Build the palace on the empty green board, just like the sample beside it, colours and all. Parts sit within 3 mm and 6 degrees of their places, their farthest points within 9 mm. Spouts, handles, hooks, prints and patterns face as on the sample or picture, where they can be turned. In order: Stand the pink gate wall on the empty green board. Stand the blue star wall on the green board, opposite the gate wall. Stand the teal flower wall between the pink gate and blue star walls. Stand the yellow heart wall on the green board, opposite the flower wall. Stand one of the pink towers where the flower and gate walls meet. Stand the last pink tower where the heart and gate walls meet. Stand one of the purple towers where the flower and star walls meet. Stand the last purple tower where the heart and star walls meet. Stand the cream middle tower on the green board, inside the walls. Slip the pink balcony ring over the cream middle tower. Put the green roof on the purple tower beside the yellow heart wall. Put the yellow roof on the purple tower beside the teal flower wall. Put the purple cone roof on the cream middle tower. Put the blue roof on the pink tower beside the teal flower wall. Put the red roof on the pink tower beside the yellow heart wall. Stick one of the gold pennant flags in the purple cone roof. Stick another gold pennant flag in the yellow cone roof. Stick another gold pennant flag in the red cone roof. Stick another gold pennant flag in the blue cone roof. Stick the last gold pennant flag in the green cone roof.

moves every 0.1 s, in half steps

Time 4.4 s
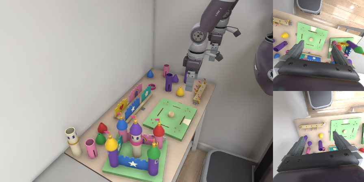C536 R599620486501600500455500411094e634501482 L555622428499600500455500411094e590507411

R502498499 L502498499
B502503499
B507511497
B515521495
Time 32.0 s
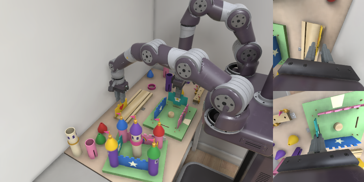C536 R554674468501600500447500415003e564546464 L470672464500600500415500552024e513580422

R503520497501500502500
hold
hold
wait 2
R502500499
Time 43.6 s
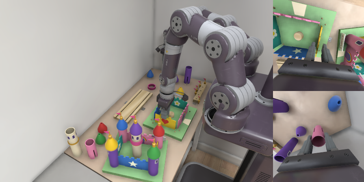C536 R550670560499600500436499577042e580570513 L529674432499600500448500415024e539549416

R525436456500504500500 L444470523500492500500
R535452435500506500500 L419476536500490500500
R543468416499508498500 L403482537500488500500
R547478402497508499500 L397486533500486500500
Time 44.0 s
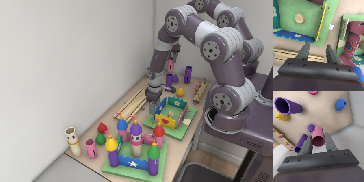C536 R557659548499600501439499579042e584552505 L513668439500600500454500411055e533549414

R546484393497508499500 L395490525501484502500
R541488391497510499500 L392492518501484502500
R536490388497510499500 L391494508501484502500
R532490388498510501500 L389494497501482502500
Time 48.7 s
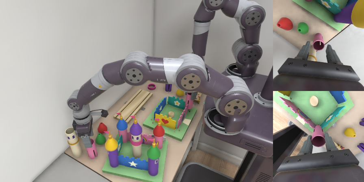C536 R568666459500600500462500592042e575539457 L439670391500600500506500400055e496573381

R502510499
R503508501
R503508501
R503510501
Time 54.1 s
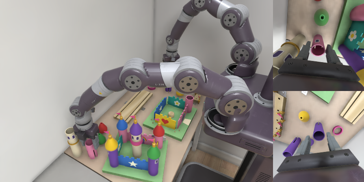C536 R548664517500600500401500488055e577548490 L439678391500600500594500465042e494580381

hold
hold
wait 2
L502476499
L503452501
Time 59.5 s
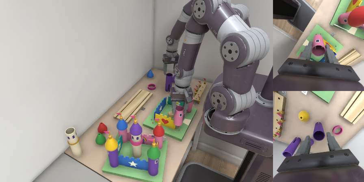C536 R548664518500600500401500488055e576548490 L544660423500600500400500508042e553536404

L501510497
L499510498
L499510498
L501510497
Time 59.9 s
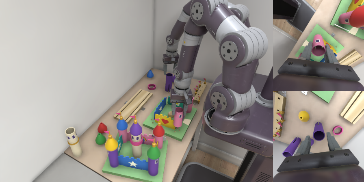C536 R548664518500600500401500488055e576548490 L544662423500600500400500508042e552538405

L501510497
L501510497
L501510497
L501510497
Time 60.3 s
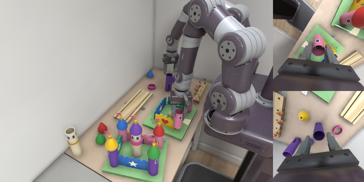C536 R548664518500600500401500488055e576548490 L544665422500600500400500508042e551540407

L501510497
L499510498
L500508500
L502508499
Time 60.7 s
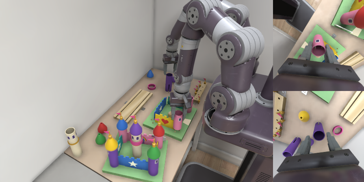C536 R548664518500600500401500488055e576548490 L544667422500600499400500508042e551542409

L501510497
L501510497
L501510497
L501510497
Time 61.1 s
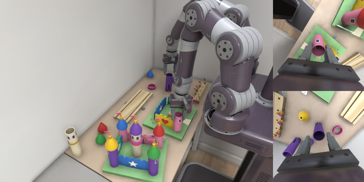C536 R548664518500600500401500488055e576548490 L544670422500600499400500508042e550544410

L501510497
L499510498
L499510498
L501510497
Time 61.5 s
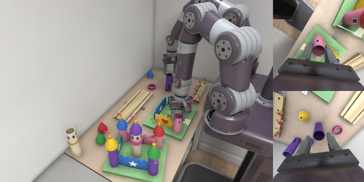C536 R548664518500600500401500488055e576548490 L544672422500600500400500508042e549546412

L501510497
hold
L499498498
hold
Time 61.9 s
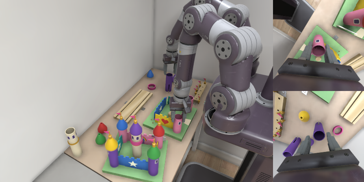C536 R548664517500600500401500488055e576548491 L544674422500600499400500508042e549547412

L500498500
hold
hold
hold
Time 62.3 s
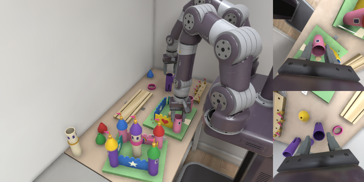C536 R548664517500600500401500488055e576548490 L544673422500600500400500508042e549547412

R501512497
R501524497
R501528497
R499526498
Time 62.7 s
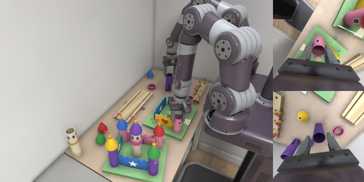C536 R548668517500600500401500488055e575551492 L544673422500600500400500508042e549547412

R501520497
R499514498
hold
R501500497
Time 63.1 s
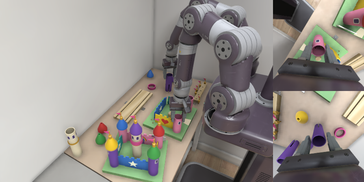C536 R548672517500600500401500488055e574554493 L544673422500600500400500508042e549547412

R501498497500500500485 L501498497500500500513
hold
hold
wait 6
R501498496
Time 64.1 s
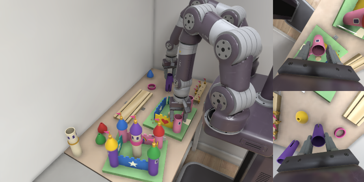C536 R548672517500600500401500488042e574554493 L544673422500600499400500508055e549547412

hold
hold
hold
R500478494500496500500 L499480498
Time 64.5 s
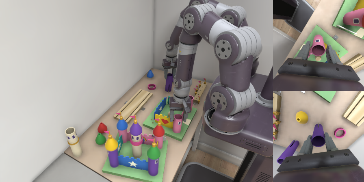C536 R548672517500600500401500488042e574554493 L544673422500600499400500508055e549547412

R499458484500490500500 L497460499502498499500
R493444460500472500500 L490458501502494499500
R489438436500454500500 L475464506504488501500
R484440421500442500500 L444470517506478500500
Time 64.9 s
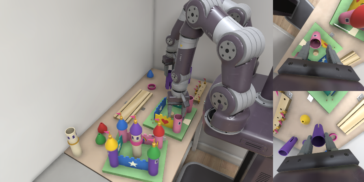C536 R546660507500600500407500464042e576545485 L540664424500600502400500501055e549540407

R481446413500436500500 L419474523508470499500
R481450412500434500500 L405478524509466501500
R482452411500434500500 L397480520510464503500
R486458414499436498500 L394480517512464504500
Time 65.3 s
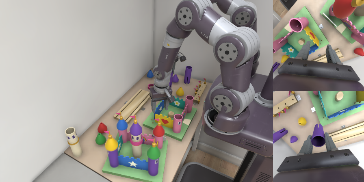C536 R542649489499600501435500424042e578535471 L518660429499600509403501475055e541540402

R486468422499442498500 L393482513513466506500
R489486436497454499500 L389484508511466509500
R493506454498466501500 L389484502511466507500
R495520474498480501500 L389484496511468507500
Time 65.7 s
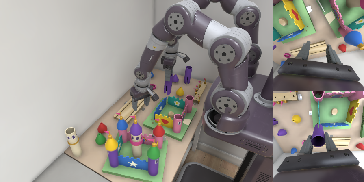C536 R539648477500600501461500408042e578533464 L494656431492598517412501452055e531542398

R498524488498490501500 L388486487511468509500
R501514496 L388486481510468511500
R503504497500500500500 L392486475510470511500
L394486468510470511500
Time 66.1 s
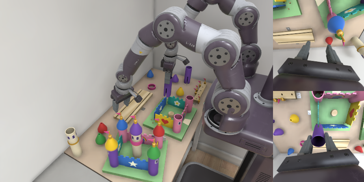C536 R539651476500600500464500407042e576535464 L470653427482596522425501433055e523545394

L394486462508470512500
L396486455508470512500
L399486450506470513500
L402486442506470513500
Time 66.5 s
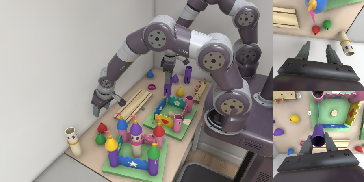C536 R539651476500600500464500407042e576535464 L447650418470593522442500419055e514549388

L405488437506470513500
L408492434506472513500
L413494430504472513500
L422500431502474512500
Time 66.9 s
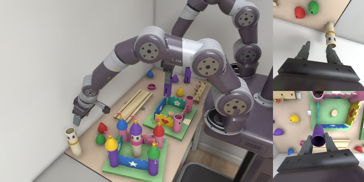C536 R539651476500600500464500407042e576535464 L427649403458589519460501408055e507555382

L435506438501478510500
L455512454501484508500
L474514473500490506500
L490508489
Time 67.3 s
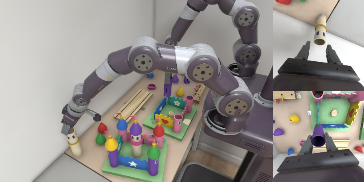C536 R539651476500600500464500407042e576535464 L418652395453587515469500405055e502561378

hold
hold
hold
L503498501
R503498501 L503498503
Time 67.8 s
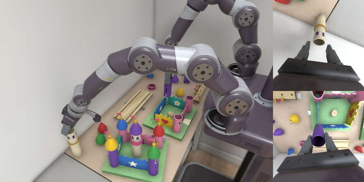C536 R539651476500600500464500407042e576535464 L418652395452587515469500405055e502562378

R503500503 L505498503
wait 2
L503496501
hold
R503498501
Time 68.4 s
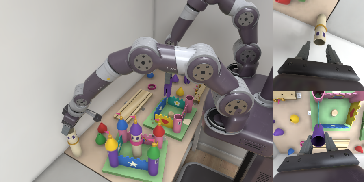C536 R539651476500600500464500407042e576535464 L418652395452587515469500405055e502561378

R501500504
R501504504
R503508501
R502508499
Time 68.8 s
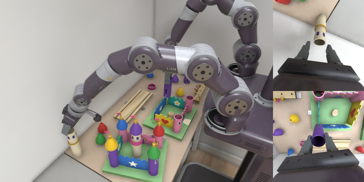C536 R539652477500600500464500407042e575536464 L418652395452587515469500405055e502561378

R502508499
R503510501
R503510501
R502510499
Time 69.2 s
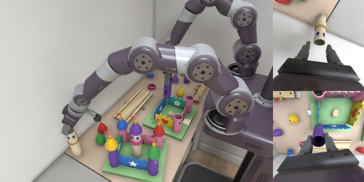C536 R539655477500600500464500407042e574537465 L418652395452587515469500405055e502561378

R502510499
R503510501
R503510501
R502510499
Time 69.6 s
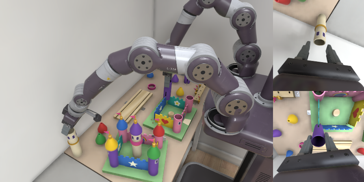C536 R539657477500600500464500407042e572539465 L418652395452587515469500405055e502561378

R502510499
R503508501
R503508501
R502510499
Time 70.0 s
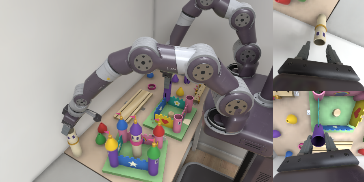C536 R539660477500600500464500407042e571540466 L418652395452587515469500405055e502561378

R502510499
R503510501
R503510501
R502510499
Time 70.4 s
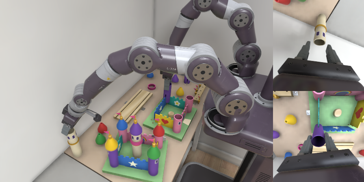C536 R539662477500600500464500407042e569542466 L418652395452587515469500405055e502561378

R502508499
R502508499
R503510501
R503510501
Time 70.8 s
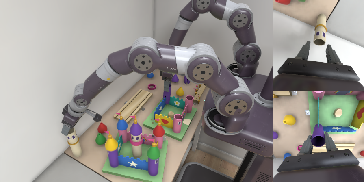C536 R539665477500600500464500407042e568544467 L418652395452587515469500405055e502561378

R503510501
R502510499
R502510499
R502510499
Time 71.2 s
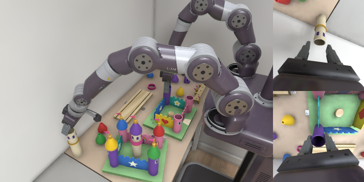C536 R539667477500600500464500407042e567546467 L418652395452587515469500405055e502561378

hold
R503498501
hold
hold
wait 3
